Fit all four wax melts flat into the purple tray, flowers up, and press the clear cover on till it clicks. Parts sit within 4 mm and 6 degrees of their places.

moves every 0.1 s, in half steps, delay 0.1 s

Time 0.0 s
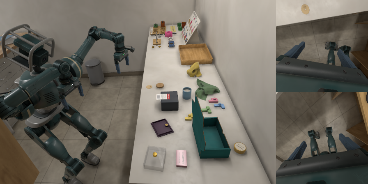C535 R397648458499600500455499411110e350604401 L459653548500600501454501411110e411603604

hold
B502501498
B509505493
B518511487
B528516480
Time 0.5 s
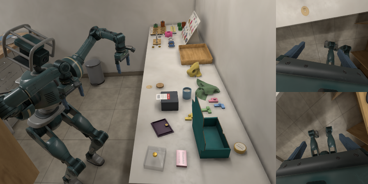C535 R399648458500600500454499411110e351604400 L462652546500600501453501412110e413603604

B535521474
B543525469
B549528464
B554530461
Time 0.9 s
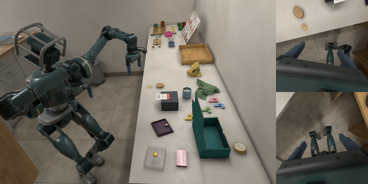C535 R416648452499600500445499416110e363604399 L487652534500600501445501417110e445603595

B556531459
B557532457
B558532456
B559532457
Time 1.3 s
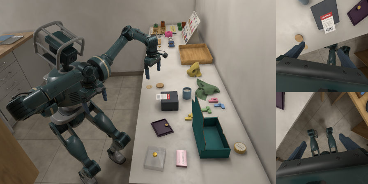C535 R436648441499600500435499424110e376604396 L518652514500600501435501424110e484603580

B556531459
B551529463
B546526466
B540522470
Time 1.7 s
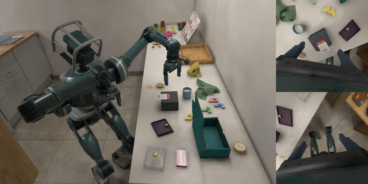C535 R454648429499600500427499432110e389604392 L543653492500600501426501433110e517603561

B532518476
B524514482
B515510488
hold
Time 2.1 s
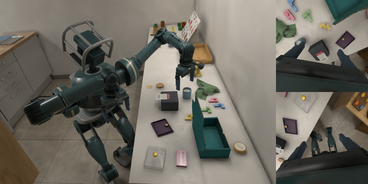C535 R462648423499600500423499437110e395604389 L554653479500600501422501437110e532603551

hold
hold
hold
hold
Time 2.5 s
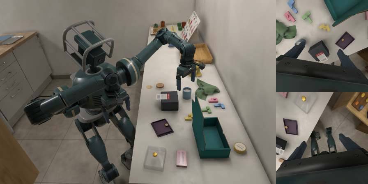C535 R461648423499600500423499437110e394604389 L554652480500600501422501437110e532603551

hold
hold
R496500494 L501504498498502499460
R490500487 L502512496496504498460
R479500478 L505528494492510499460
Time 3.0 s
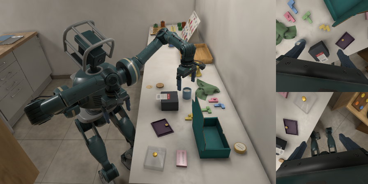C535 R461648422499600500423499437110e393605389 L554653479501600500422501438099e533604551

R472500470 L507548490486518496460
R477500472 L511564485480526491460
R486500483 L515572481474530489460
R492500492 L516578479473534488466
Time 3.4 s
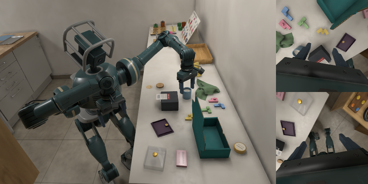C535 R456648417499600500423500437110e388607387 L556662477504599490415498448068e535610555

L513576480475532487500
L509576484482524487500
L508574488487518490500
L505568494492510494500
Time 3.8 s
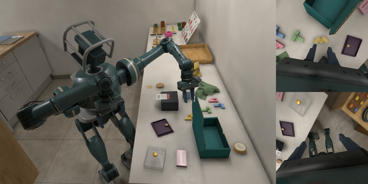C535 R455648416499600500423499437110e387607386 L559679473508596472405499469034e538624562

L501560498
L500546500498500499500
L500532500
L500520500
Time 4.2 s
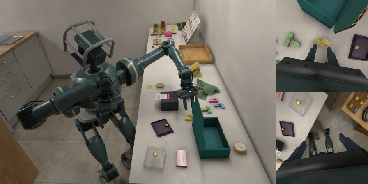C535 R455648416499600500423499437110e387607386 L559692472509594468403500474034e539629562

hold
L500502500
hold
L500500500
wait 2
L501504498
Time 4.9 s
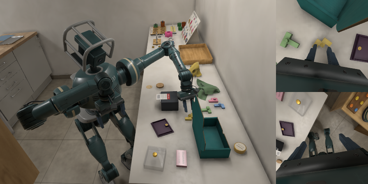C535 R455648416499600500423499437110e387607386 L559695472509594468404500474034e539629562

L500508496
L500516491
L500522489
L502524490
